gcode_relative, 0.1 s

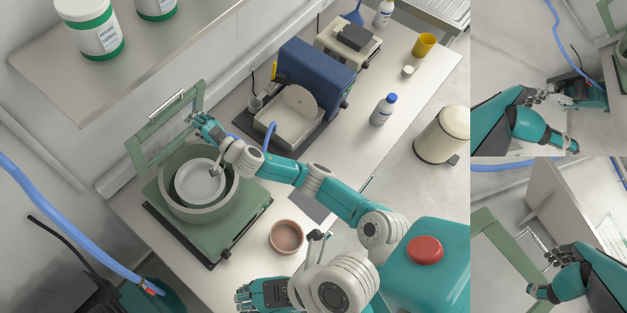R 425 -438 509, 66 -58 -48, 36 -31 88, 39, tips 10 6 82, 14 55 83, 3 56 83, -8 56 80, -18 57 72. L 298 -36 662, 0 0 -100, -100 0 0, 63, tips 10 8 81, 14 -69 82, 3 -70 83, -8 -70 80, -19 -69 68. Camera 347 14 1209, -3 -46 -89, -100 5 0

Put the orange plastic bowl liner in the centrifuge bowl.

T1 G91 G1 X-12.7 Y9.4 Z-15.8 A1.2 B1.6 C-0.1 S39.5
